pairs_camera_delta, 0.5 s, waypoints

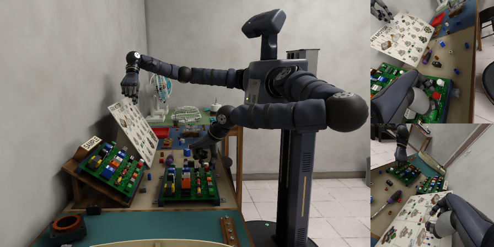R -230 -102 1148, 3 98 21, -2 21 -98, 8, tips 15 31 124, 15 63 126, 7 44 74, -10 40 66, -21 39 59. L 77 152 909, 3 98 21, 69 13 -71, 10, tips 15 -29 124, 15 -64 125, 7 -43 67, -10 -43 59, -22 -41 53. Base. Camera 401, -3 -98 -21

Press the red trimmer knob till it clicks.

R: position x=+0 y=+0 z=+0 thumb thumb_x=+0 thumb_y=+0 thumb_z=+0 index index_x=+0 index_y=+0 index_z=+0 middle middle_x=+0 middle_y=+0 middle_z=+1 ring ring_x=+0 ring_y=+0 ring_z=+1 little little_x=+0 little_y=+0 little_z=+0 | L: position x=-1 y=-12 z=-3 rotation rx=+0.1 ry=+0.1 rz=-0.4 grip=-5 thumb thumb_x=+0 thumb_y=-5 thumb_z=+0 index index_x=+0 index_y=+2 index_z=+0 middle middle_x=-1 middle_y=+0 middle_z=+7 ring ring_x=+0 ring_y=+2 ring_z=+7 little little_x=+1 little_y=+2 little_z=+6 | base forward=+0 left=+0 turn_left=+0.0
